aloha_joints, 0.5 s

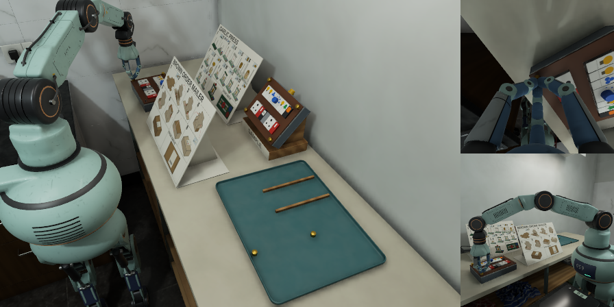R joints 24 65 48 2 64 117, 619 -280 75, 0 0 -100, -79 -62 0, 0, tips 0 -6 147, 7 4 147, -6 4 148. Torso joints 317. Base. Camera -887 -254 792, 73 -25 -64, -32 -95 0
[0.420, 1.127, 0.835, 0.037, 1.112, 2.042, 0.00, 0.000, -0.006, 0.147, 0.007, 0.004, 0.147, -0.006, 0.004, 0.148, 0.317, 0.000, 0.000, 0.000]

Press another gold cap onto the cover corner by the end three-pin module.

[0.420, 1.177, 0.791, 0.037, 1.107, 2.042, 0.00, 0.000, -0.001, 0.144, 0.000, 0.000, 0.143, 0.003, -0.001, 0.143, 0.316, 0.000, 0.000, 0.000]
